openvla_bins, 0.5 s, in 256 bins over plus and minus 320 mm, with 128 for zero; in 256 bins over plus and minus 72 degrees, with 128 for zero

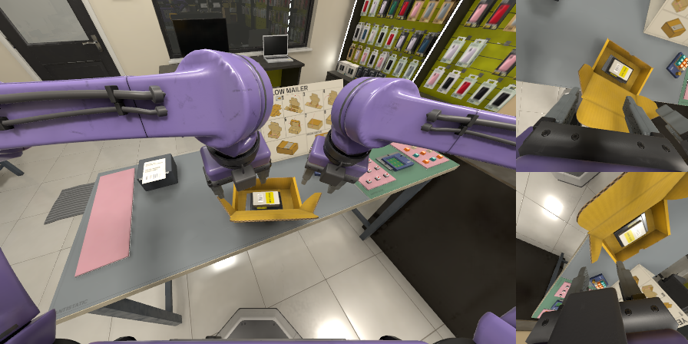R 143 23 404, -1 48 88, -93 -32 16, 52. L -35 23 355, -2 44 90, 93 -32 18, 80. Base. Head 0 46. Camera 530, 0 -70 -72

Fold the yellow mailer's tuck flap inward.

139 127 127 116 174 198 140 138 138 119 122 91 60 216 128 128 128 128 128
